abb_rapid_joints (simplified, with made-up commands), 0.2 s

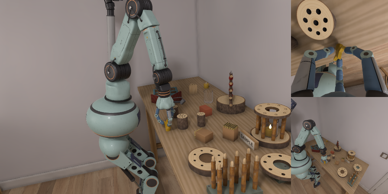R joints 46 20 138 21 17 73, 204 -237 50, 0 0 -100, -75 -66 0, 32, tips 0 -25 146, 20 11 146, -21 12 146. Torso joints 261. Base. Camera 93 -1232 584, 1 94 -35, 99 -6 -12
MoveAbsJ [45.7,20.3,137.8,21.5,16.7,72.6], v10, fine, tool0;
g_MoveTo 31.7;
Set_thumb [0.0,-24.6,146.1];
Set_index [20.2,11.4,145.7];
Set_middle [-20.7,11.9,146.0];
Set_torso [260.9];
Set_base [0.0,0.0,0.0];

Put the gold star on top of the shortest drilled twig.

MoveAbsJ [45.7,20.7,137.8,22.2,16.2,71.9], v20, fine, tool0;
g_MoveTo 34.7;
Set_thumb [0.0,-25.1,146.9];
Set_index [22.4,12.3,146.2];
Set_middle [-22.4,12.9,146.5];
Set_base [0.0,-0.2,0.0];
